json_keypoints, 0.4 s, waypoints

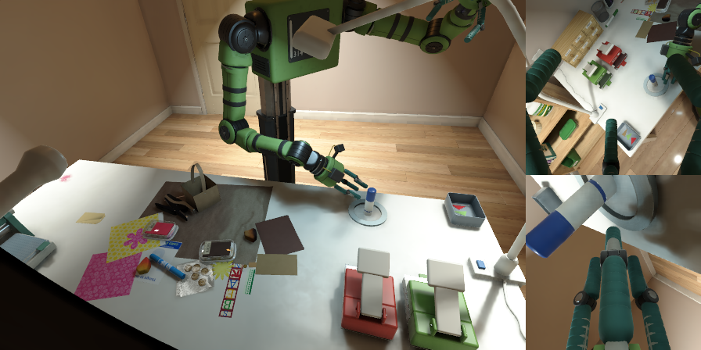R 434 -28 803, 48 65 -59, -35 -48 -80, 33. L 483 140 1256, 17 -87 -46, -98 -18 -1, 102. Camera 895 -568 1385, -73 34 -60, 48 87 -9
{"right": {"points": [376.1, -105.1, 874.0, 442.9, -15.0, 823.8, 424.4, -40.2, 781.5]}, "left": {"points": [462.6, 244.4, 1311.0, 422.6, 128.7, 1255.2, 542.5, 150.9, 1256.5]}}

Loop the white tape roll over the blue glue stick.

{"right": {"points": [332.4, -164.2, 939.8, 406.6, -64.2, 906.5, 373.4, -109.4, 830.6]}, "left": {"points": [462.4, 244.1, 1311.2, 422.4, 128.3, 1255.3, 542.4, 150.5, 1256.6]}}
